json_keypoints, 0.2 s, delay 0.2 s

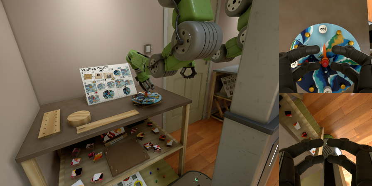R 438 -315 951, 0 0 -100, -57 -82 0, 5, tips 18 -11 131, 18 10 131, -18 11 131, -18 -11 130. L 460 63 926, -5 -39 -92, -99 13 0, 20, tips 19 18 131, 18 -18 130, -18 -18 130, -18 18 130. Base. Camera -230 537 1211, 81 -47 -34, -51 -86 -5
{"right": {"points": [438.5, -315.0, 1071.0, 445.3, -304.9, 951.0, 431.1, -325.5, 951.1], "thumb": [18.4, -10.5, 130.6], "index": [18.4, 10.4, 130.6], "middle": [-18.4, 10.6, 130.6], "ring": [-18.4, -10.6, 130.4]}, "left": {"points": [466.1, 110.2, 1036.3, 440.1, 66.0, 926.0, 480.0, 60.6, 926.1], "thumb": [18.9, 18.3, 130.7], "index": [18.4, -18.0, 130.3], "middle": [-18.4, -17.5, 130.3], "ring": [-18.4, 17.8, 130.3]}, "base": [0.0, 0.0, 0.000]}

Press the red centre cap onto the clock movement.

{"right": {"points": [438.3, -315.3, 1071.0, 445.3, -305.1, 951.0, 430.9, -325.9, 951.0], "thumb": [18.4, -10.5, 130.5], "index": [18.4, 10.0, 130.6], "middle": [-18.4, 10.8, 130.6], "ring": [-18.4, -10.5, 130.4]}, "left": {"points": [462.9, 85.5, 1043.2, 444.1, 67.5, 925.0, 474.0, 61.7, 925.1], "thumb": [18.9, 12.3, 130.7], "index": [18.4, -13.0, 130.3], "middle": [-18.4, -12.5, 130.3], "ring": [-18.4, 12.8, 130.3]}}
